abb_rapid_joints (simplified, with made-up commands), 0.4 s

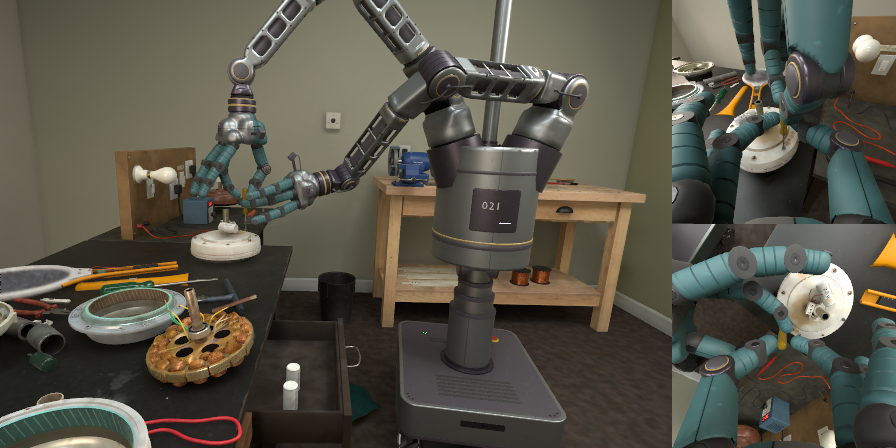R joints 42 26 -28 99 5 39 -29, 310 -804 333, -1 0 -100, 76 -65 -1, 22, tips 0 -27 231, 37 149 219, 0 24 234, -37 143 222. L joints -57 101 28 80 11 -64 47, 304 -793 294, 51 -83 -22, -86 -52 -1, 10, tips 0 21 231, 37 -125 231, 0 -18 234, -37 -125 232. Torso joints 156. Camera 1490 -345 496, -97 -13 -21, -14 99 4
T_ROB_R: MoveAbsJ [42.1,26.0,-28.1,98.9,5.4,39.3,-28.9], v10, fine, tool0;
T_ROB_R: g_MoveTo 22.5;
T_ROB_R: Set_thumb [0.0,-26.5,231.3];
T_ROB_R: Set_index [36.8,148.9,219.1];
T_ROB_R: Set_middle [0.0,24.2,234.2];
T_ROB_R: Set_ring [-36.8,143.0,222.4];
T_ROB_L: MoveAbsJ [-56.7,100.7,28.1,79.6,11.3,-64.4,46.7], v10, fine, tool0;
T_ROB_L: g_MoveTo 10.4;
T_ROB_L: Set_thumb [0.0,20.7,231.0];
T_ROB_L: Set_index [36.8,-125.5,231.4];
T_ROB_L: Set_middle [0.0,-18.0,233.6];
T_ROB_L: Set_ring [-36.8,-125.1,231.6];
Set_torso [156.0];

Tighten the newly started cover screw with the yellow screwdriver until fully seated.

T_ROB_R: MoveAbsJ [48.7,24.7,-18.9,99.0,-2.1,39.0,-60.6], v100, fine, tool0;
T_ROB_R: g_MoveTo 23.4;
T_ROB_R: Set_thumb [0.0,-27.5,231.3];
T_ROB_R: Set_index [36.9,161.3,209.0];
T_ROB_R: Set_middle [0.0,24.7,234.2];
T_ROB_R: Set_ring [-36.9,160.0,210.3];
T_ROB_L: MoveAbsJ [-56.7,100.8,28.1,79.5,11.4,-64.3,46.7], v10, fine, tool0;
T_ROB_L: g_MoveTo 0.0;
T_ROB_L: Set_thumb [0.0,10.3,227.1];
T_ROB_L: Set_index [36.9,-125.0,231.6];
T_ROB_L: Set_middle [0.0,-2.1,227.4];
T_ROB_L: Set_ring [-36.9,-124.7,231.8];
